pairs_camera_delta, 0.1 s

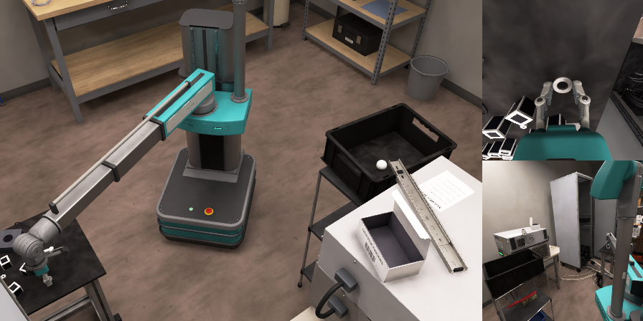R -676 412 1596, 1 71 71, 58 57 -58, 30. Camera 1433, 0 -71 -70

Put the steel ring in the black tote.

position x=+0 y=-8 z=-8 rotation rx=-0.1 ry=+0.0 rz=+0.0 grip=-6
